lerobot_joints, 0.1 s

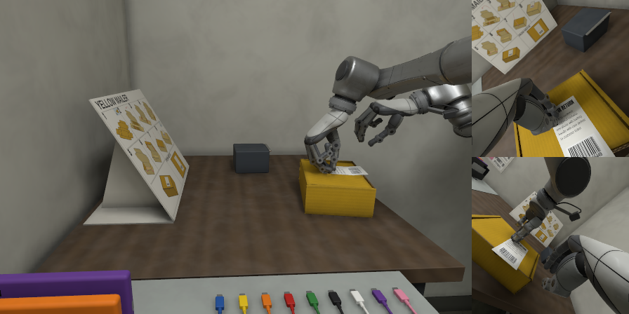R joints 3 17 -49 116 -43 -74 52, 518 -117 138, 42 -20 -89, 90 3 42, 17, tips 16 34 134, 26 67 135, 7 67 135, -11 43 72. L joints 59 22 -78 84 44 -74 81, 640 -6 84, -31 -2 -95, -95 -3 31, 0, tips 17 -42 134, 26 -52 134, 7 -53 134, -11 -45 65. Torso joints 858. Base. Camera 799 795 315, 10 -96 -26, -99 -10 1
{"right_j1.pos": 3.2, "right_j2.pos": 17.0, "right_j3.pos": -49.5, "right_j4.pos": 115.5, "right_j5.pos": -42.6, "right_j6.pos": -73.9, "right_j7.pos": 52.5, "right_grip.pos": 16, "right_thumb_x.pos": 15.9, "right_thumb_y.pos": 34.3, "right_thumb_z.pos": 133.8, "right_index_x.pos": 25.5, "right_index_y.pos": 66.9, "right_index_z.pos": 135.1, "right_middle_x.pos": 7.1, "right_middle_y.pos": 67.2, "right_middle_z.pos": 135.0, "right_ring_x.pos": -10.6, "right_ring_y.pos": 43.4, "right_ring_z.pos": 71.5, "left_j1.pos": 59.1, "left_j2.pos": 22.4, "left_j3.pos": -77.7, "left_j4.pos": 84.1, "left_j5.pos": 44.1, "left_j6.pos": -74.2, "left_j7.pos": 80.6, "left_grip.pos": 0, "left_thumb_x.pos": 17.2, "left_thumb_y.pos": -42.3, "left_thumb_z.pos": 134.0, "left_index_x.pos": 25.5, "left_index_y.pos": -51.8, "left_index_z.pos": 133.8, "left_middle_x.pos": 7.0, "left_middle_y.pos": -52.9, "left_middle_z.pos": 134.3, "left_ring_x.pos": -11.1, "left_ring_y.pos": -44.8, "left_ring_z.pos": 65.3, "t1.pos": 857.6, "forward.pos": 0.0, "left.pos": 0.0, "turn_left.pos": 0.0}

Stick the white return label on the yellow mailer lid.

{"right_j1.pos": 3.2, "right_j2.pos": 17.0, "right_j3.pos": -49.5, "right_j4.pos": 115.5, "right_j5.pos": -42.5, "right_j6.pos": -73.8, "right_j7.pos": 52.5, "right_grip.pos": 16, "right_thumb_x.pos": 15.4, "right_thumb_y.pos": 33.9, "right_thumb_z.pos": 133.8, "right_index_x.pos": 25.5, "right_index_y.pos": 66.5, "right_index_z.pos": 135.0, "right_middle_x.pos": 7.9, "right_middle_y.pos": 67.0, "right_middle_z.pos": 135.8, "right_ring_x.pos": -10.6, "right_ring_y.pos": 43.1, "right_ring_z.pos": 70.9, "left_j1.pos": 60.4, "left_j2.pos": 19.4, "left_j3.pos": -77.9, "left_j4.pos": 79.3, "left_j5.pos": 44.6, "left_j6.pos": -73.0, "left_j7.pos": 79.6, "left_grip.pos": 0, "left_thumb_x.pos": 18.0, "left_thumb_y.pos": -46.0, "left_thumb_z.pos": 132.8, "left_index_x.pos": 26.7, "left_index_y.pos": -55.6, "left_index_z.pos": 135.4, "left_middle_x.pos": 7.0, "left_middle_y.pos": -52.7, "left_middle_z.pos": 134.2, "left_ring_x.pos": -11.1, "left_ring_y.pos": -44.8, "left_ring_z.pos": 64.9, "t1.pos": 857.6, "forward.pos": 0.0, "left.pos": 0.0, "turn_left.pos": 0.0}
